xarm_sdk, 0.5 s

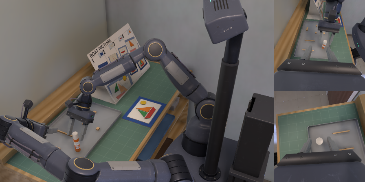R 532 132 99, 5 51 -86, 100 -8 1, 55. L 571 233 210, 0 -77 -64, -100 0 -1, 51. Base. Camera -156 877 1053, 37 -71 -60, -89 -45 -1
right.set_servo_cartesian([531.8, 132.3, 99.0, 179.4, -31.1, 85.8])
right.set_gripper_position(422)
left.set_servo_cartesian([570.7, 233.4, 209.8, -179.5, -50.2, -90.4])
left.set_gripper_position(390)
base.move(0.0, 0.0, 0.0)

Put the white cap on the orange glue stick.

right.set_servo_cartesian([529.4, 96.1, 166.5, 179.4, -31.2, 85.8])
left.set_servo_cartesian([570.5, 233.4, 209.9, -179.5, -50.2, -90.4])
left.set_gripper_position(395)
base.move(0.1, -0.1, 0.0)
